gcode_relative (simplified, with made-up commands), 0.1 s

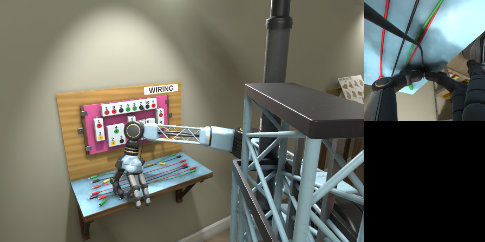R -550 481 750, -20 -30 -93, 84 -54 -1, 4, tips 0 -16 159, 30 107 170, 0 11 161, -30 107 170. Base. Camera -316 -412 1342, 2 96 -29, 100 -2 -1

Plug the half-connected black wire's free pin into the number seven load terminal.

G91 G1 X0.0 Y0.0 Z1.0 A0.0 B0.0 C0.0 S0.0
M100 (index) 0.0 -2.8 1.5
M100 (ring) 0.0 -2.8 1.5
